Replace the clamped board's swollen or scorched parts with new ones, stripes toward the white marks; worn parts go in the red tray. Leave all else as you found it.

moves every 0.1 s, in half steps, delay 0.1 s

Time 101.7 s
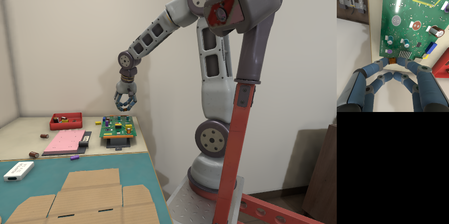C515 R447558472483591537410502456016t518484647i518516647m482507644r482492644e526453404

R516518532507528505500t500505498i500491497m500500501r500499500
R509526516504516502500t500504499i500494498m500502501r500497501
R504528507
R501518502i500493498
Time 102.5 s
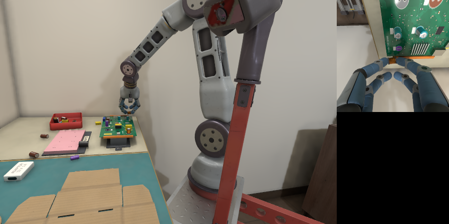C515 R450564478487589544404500472017t518483647i518516647m482509645r482490645e523454407

R504504502486502504500
R505510504471502506500
R506512506467502508500
R503512505474502506500
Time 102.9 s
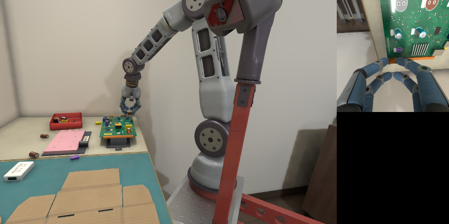C515 R451565479486594532404494474017t518483647i518516647m482509645r482490645e523454409

R502512503483502503500
R501512502
R502508499
hold
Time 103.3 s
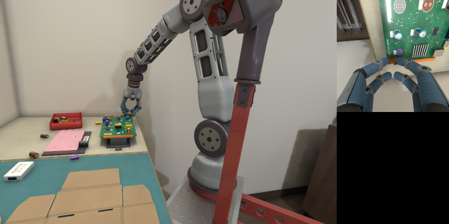C515 R452568479484596522404490476017t518483647i518516647m482509645r482490645e522455413

hold
hold
R500502500497500499500t500502499i500497499
R498502501493498500500t500499500i500499500
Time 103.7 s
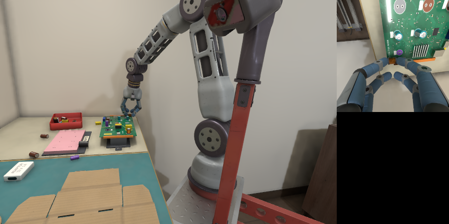C515 R452568479484596522404490475017t518483647i518516647m482509645r482490645e522455413

R499502503493498500500i500501500m500501500
R499500503495500499500r500499500
R498502501494500497500t500499500i500501500m500502500r500498500
R498498501i500502500m500502500r500497500
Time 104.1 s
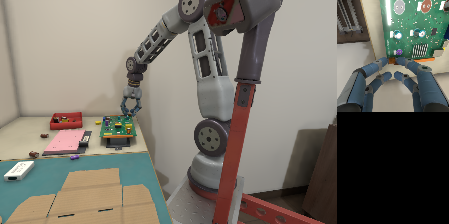C515 R452568479485597517404489475019t518482647i518517647m482510645r482489645e521456414

R500482500504500502500t500495500i500506500m500506501r500494501
R502466499512502505500t500492499i500509499m500512501r500489501
R502464496509508504500t500494499i500507499m500512501r500489501
R503474498501516502500t500502500i500499500m500505501r500496501
